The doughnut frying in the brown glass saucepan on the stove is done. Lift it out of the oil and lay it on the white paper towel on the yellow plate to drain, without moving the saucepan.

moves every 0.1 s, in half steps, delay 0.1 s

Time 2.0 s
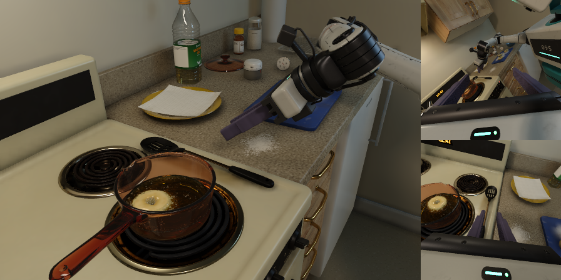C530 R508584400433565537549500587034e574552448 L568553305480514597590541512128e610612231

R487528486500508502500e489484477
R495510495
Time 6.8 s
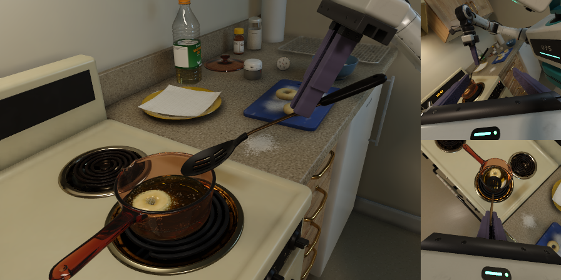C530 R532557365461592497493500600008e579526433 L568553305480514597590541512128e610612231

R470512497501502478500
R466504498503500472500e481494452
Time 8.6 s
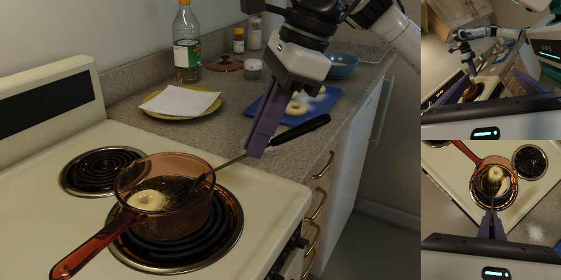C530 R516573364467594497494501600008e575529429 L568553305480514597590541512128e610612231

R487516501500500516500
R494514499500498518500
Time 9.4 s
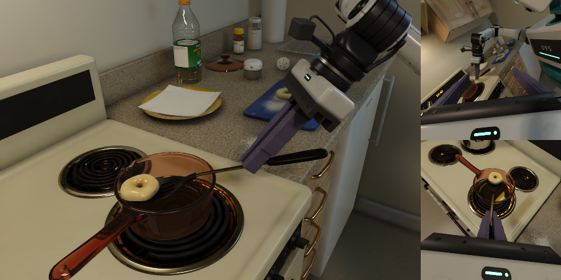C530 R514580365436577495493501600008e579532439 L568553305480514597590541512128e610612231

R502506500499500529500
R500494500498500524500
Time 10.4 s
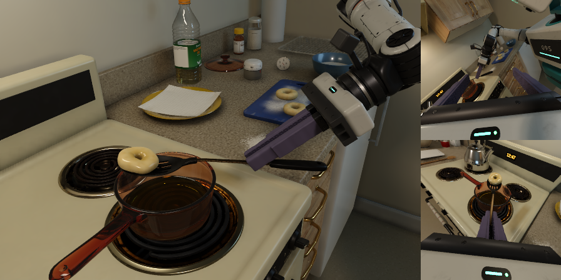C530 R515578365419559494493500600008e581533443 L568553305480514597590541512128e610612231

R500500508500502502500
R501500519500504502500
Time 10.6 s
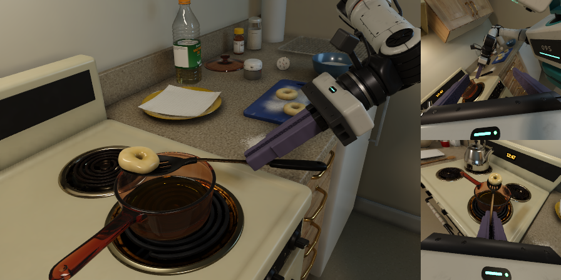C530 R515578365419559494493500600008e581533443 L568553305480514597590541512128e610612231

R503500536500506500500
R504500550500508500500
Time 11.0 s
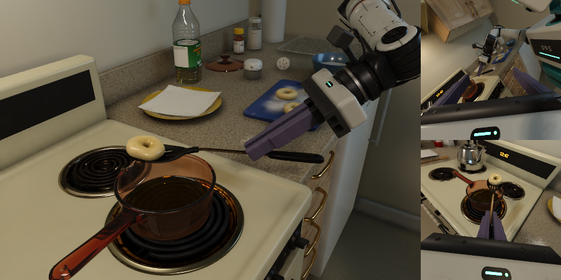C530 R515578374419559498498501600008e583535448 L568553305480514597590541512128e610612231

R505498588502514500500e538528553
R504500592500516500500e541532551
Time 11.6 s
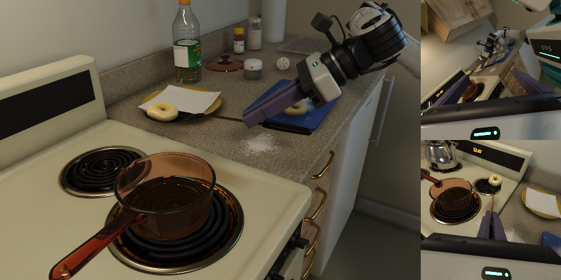C530 R517578403420559511515501599008e595547464 L568553305480514597590541512128e610612231

R500506591500516500500
R500510591500516498500
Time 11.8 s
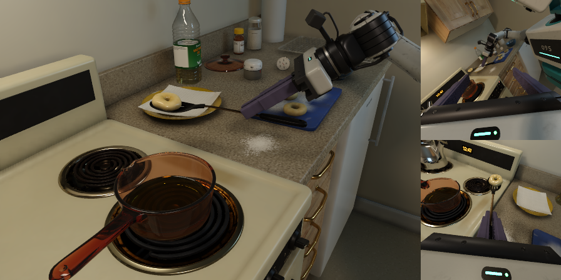C530 R517578413421559516520501598008e600552468 L568553305480514597590541512128e610612231

R498514590500516498500
R498518590499516498500
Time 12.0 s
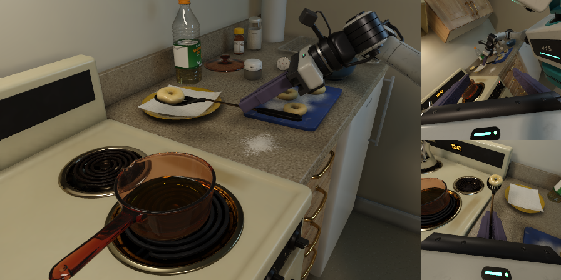C530 R517580423422560521526500597008e603558472 L568553305480514597590541512128e610612231

R498518590499516496500
R496518590499516496500
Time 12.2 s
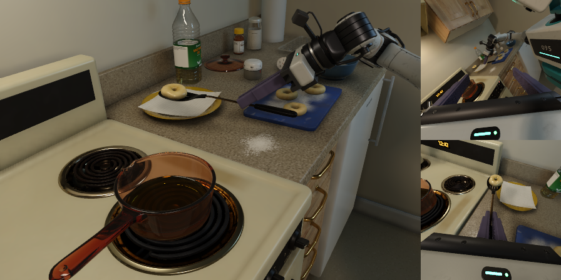C530 R516582433425561524532501595008e607564474 L568553305480514597590541512128e610612231

R495518587499516498500
R496520583497514497500
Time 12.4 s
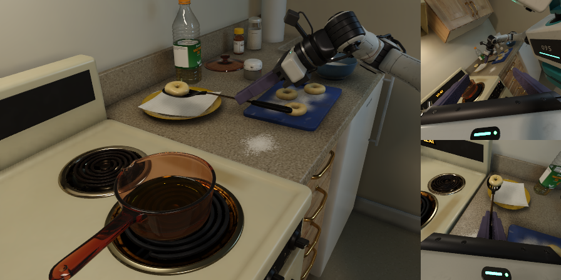C530 R516584443427563528537501593008e610569476 L568553305480514597590541512128e610612231

R495518571492512498500
R494516558486508499500
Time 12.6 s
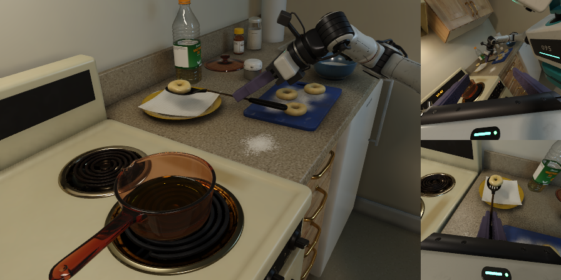C530 R515586452430564531542502591008e613573476 L568553305480514597590541512128e610612231

R493514544478506499500
R492510531472504497500
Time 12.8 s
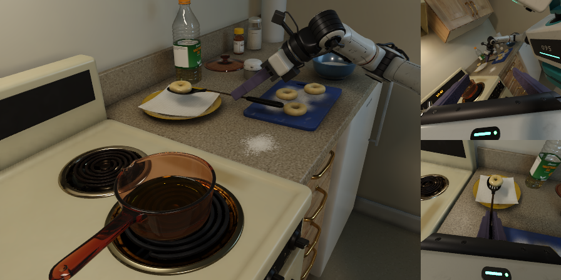C530 R515588458431567528544508589008e616576477 L568553305480514597590541512128e610612231

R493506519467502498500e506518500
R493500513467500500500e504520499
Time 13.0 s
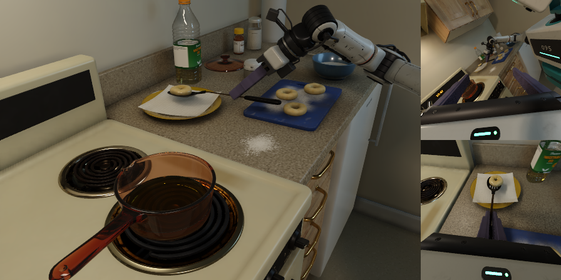C530 R514589461432571521545518587008e617578477 L568553305480514597590541512128e610612231

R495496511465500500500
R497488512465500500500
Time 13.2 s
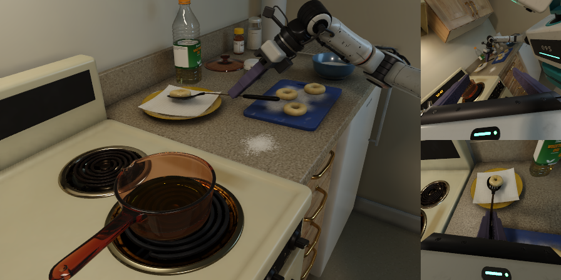C530 R513589462433573511545529584008e617580477 L568553305480514597590541512128e610612231

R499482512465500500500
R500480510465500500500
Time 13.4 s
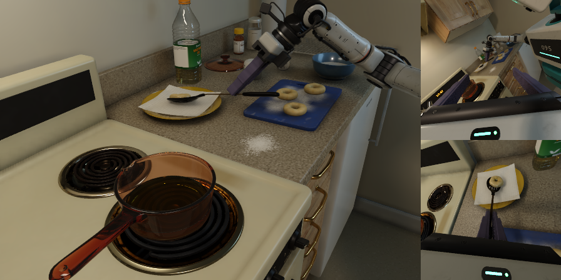C530 R513588463433574504545537581008e618580477 L568553305480514597590541512128e610612231

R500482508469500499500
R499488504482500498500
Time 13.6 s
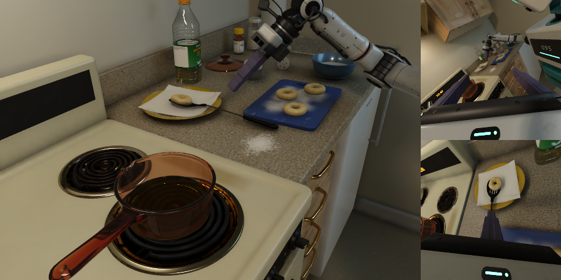C530 R513586464433574491546550574000e618580477 L568553305480514597590541512128e610612231

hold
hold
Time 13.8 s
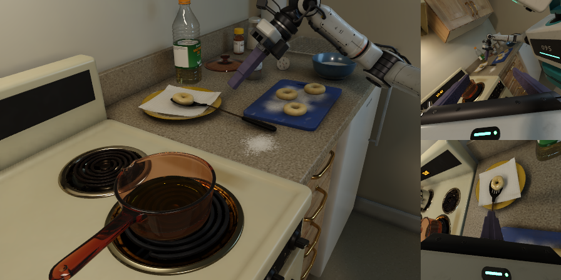C530 R513585465434574487546553571000e617580477 L568553305480514597590541512128e610612231

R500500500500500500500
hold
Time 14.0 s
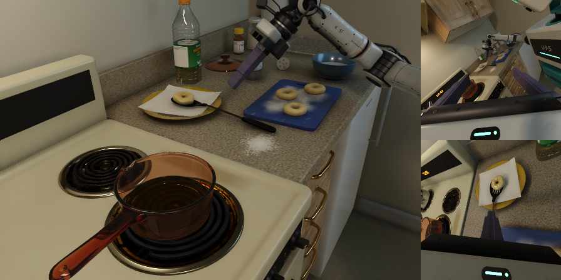C530 R513584464434574487546553571000e617579477 L568553305480514597590541512128e610612231

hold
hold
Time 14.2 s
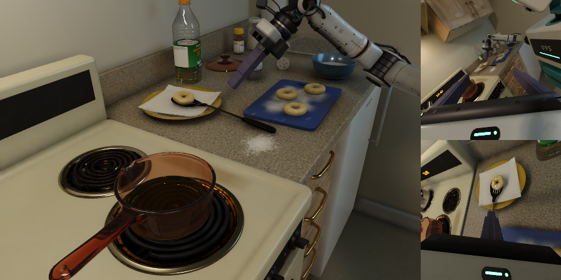C530 R513584464434574487546553571000e617579477 L568553305480514597590541512128e610612231

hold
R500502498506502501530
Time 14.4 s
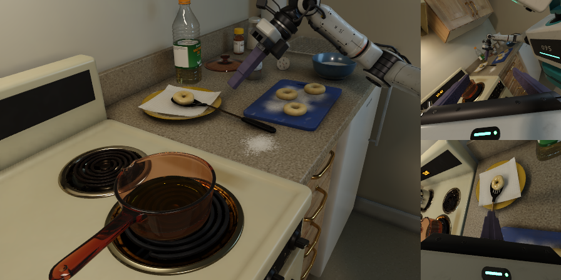C530 R513584464434574487546553571000e617579477 L568553305480514597590541512128e610612231

R500504494511502505500
R501508488519504507500
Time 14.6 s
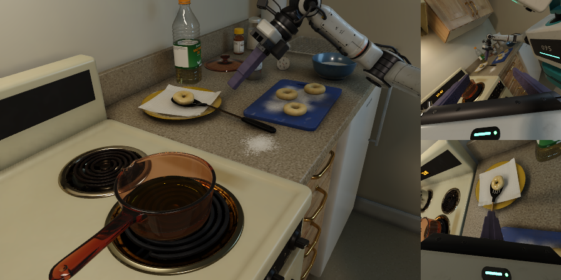C530 R513585464434574489546552572000e617580477 L568553305480514597590541512128e610612231

R502510484525506508500
R502510482529508507500
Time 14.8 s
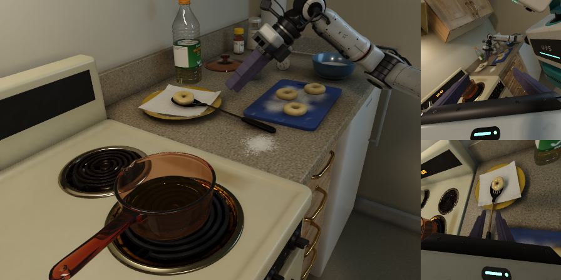C530 R513586463431572497546547575030e618581477 L568553305480514597590541512128e610612231

R502510482532508506500
R502510482532508504500
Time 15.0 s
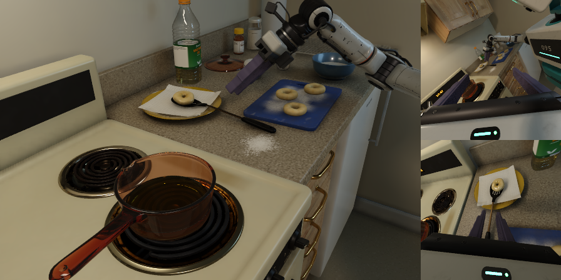C530 R513587461429570507547539579030e619582477 L568553305480514597590541512128e610612231

R502510482533508500500
R504510483532508498500
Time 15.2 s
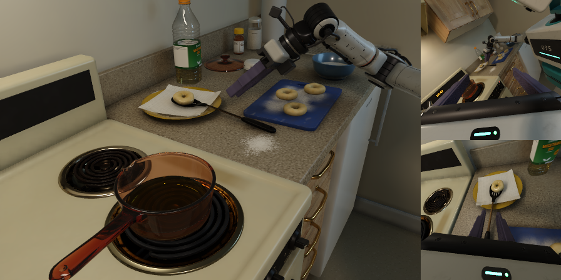C530 R513587459429568515548533581030e619581477 L568553305480514597590541512128e610612231

R505510481532508496500
R504512483531510493500
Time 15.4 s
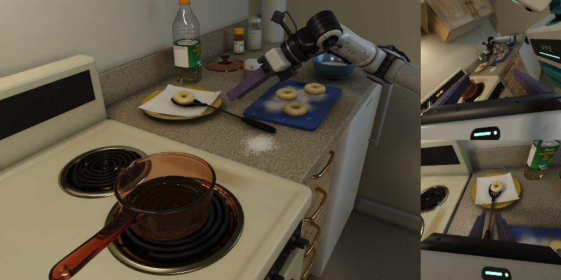C530 R514589457430566528552519583030e617578477 L568553305480514597590541512128e610612231

R503516486529510493496
R500528494520506493500
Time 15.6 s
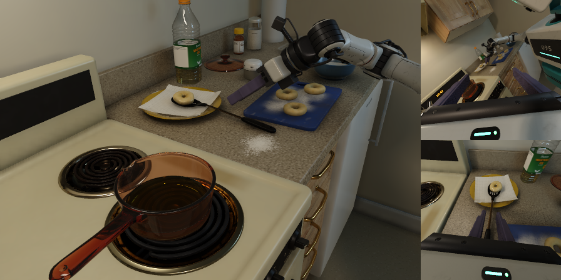C530 R514590455433563539556508583030e613573476 L568553305480514597590541512128e610612231

R496536499512504495494
R493540502
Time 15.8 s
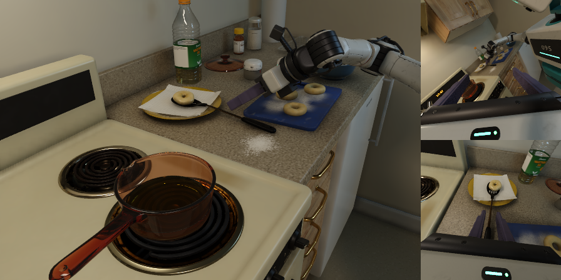C530 R514594454435562544557501582030e610571476 L568553305480514597590541512128e610612231

R493536504
R495526505
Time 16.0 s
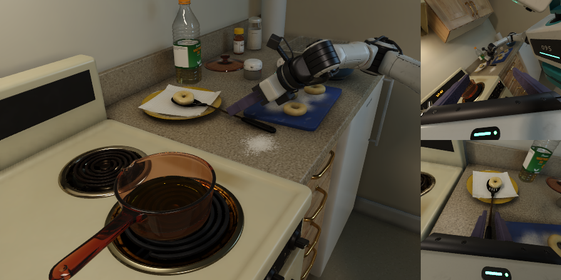C530 R513597454436562545558500582024e609570475 L568553305480514597590541512128e610612231

R497516503
hold
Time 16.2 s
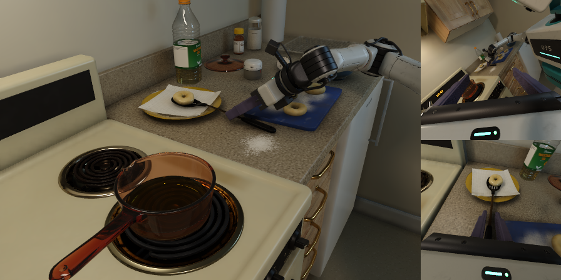C530 R513600455436562545558500582024e610571475 L568553305480514597590541512128e610612231

hold
R500500500500500500476
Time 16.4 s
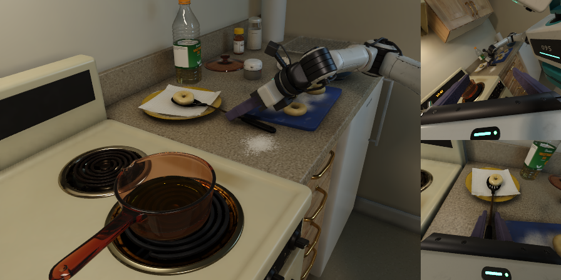C530 R513601455436562545558500582024e610571475 L568553305480514597590541512128e610612231

hold
hold
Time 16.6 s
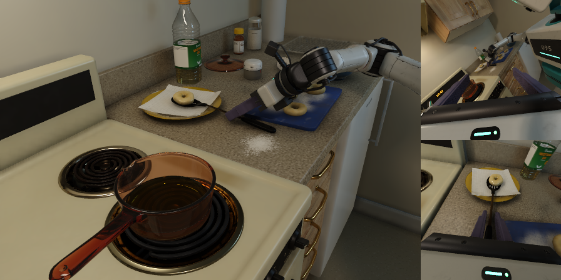C530 R513601455436562545558500582024e610571476 L568553305480514597590541512128e610612231

hold
hold
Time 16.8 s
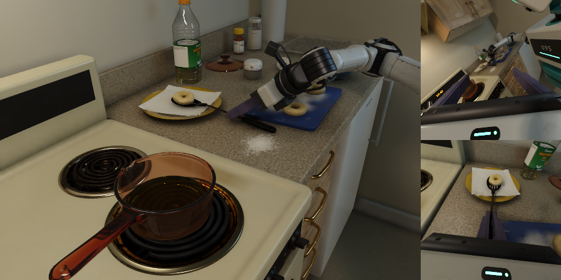C530 R513601455436562545558500582008e610571475 L568553305480514597590541512128e610612231

hold
hold
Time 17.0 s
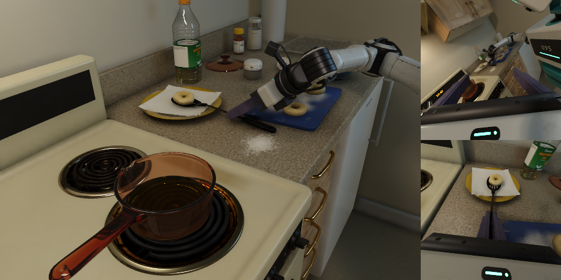C530 R513601455436562545558500582008e610571475 L568553305480514597590541512128e610612231

hold
R500496500498498500500
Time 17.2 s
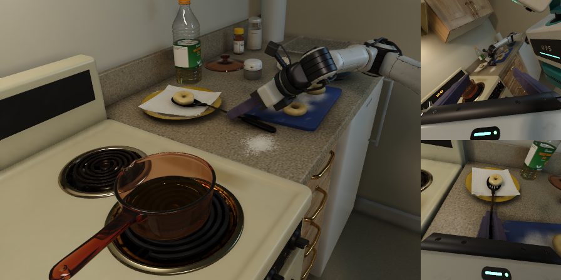C530 R513601455436562545558500582008e610571475 L568553305480514597590541512128e610612231

R500492502494498500500
R497484503487498501500
